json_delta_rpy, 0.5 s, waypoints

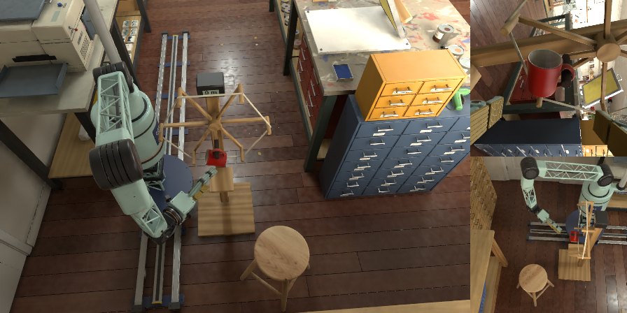R 414 -333 850, 58 79 -21, 33 1 94, 143. Camera 539 -1071 2117, 0 56 -83, 100 -4 -3

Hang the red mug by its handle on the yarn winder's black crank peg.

{"done": true}
